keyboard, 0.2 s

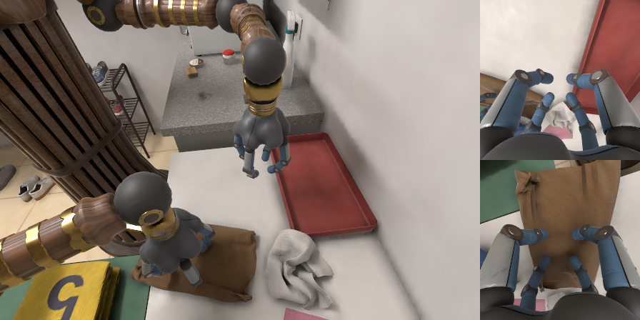R -165 566 197, -1 100 3, 83 -1 56, 69, tips 0 -44 179, 44 0 179, 0 44 179, -44 0 179. L 33 462 408, 0 100 -1, 50 1 87, 43, tips 0 31 179, 32 0 179, 0 -31 179, -32 0 179. Base. Camera 1419, -4 74 68, 100 5 0

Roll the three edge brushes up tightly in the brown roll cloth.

R> f3 w1
